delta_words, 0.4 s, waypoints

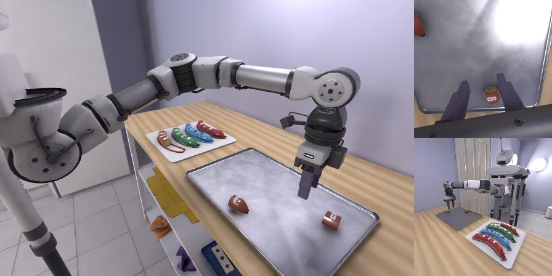R 226 297 354, 0 100 0, 72 0 69, 44. Base. Camera 379, -1 43 90, 100 2 0

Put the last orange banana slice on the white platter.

R right 46 down 19 near 40 tipaway 0 B500500500
